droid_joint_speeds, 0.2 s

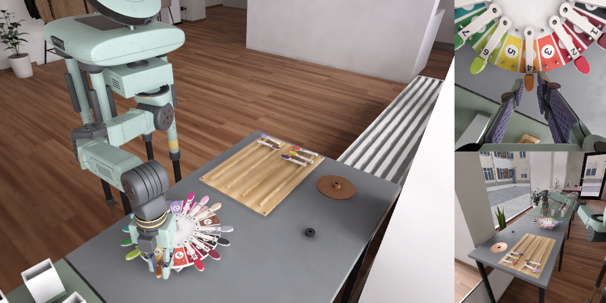R joints 65 103 -82 65 -82 103 -125, 754 -332 66, 0 -1 -100, 80 60 -1, 24. Torso joints 551. Base. Camera 1204 -535 690, -61 57 -55, 68 73 -1

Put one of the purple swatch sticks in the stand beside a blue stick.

[-0.01, 0.07, 0.05, 0.03, 0.06, 0.07, 0.11, 0.80, 0.000, 0.000, 0.000, 0.00]
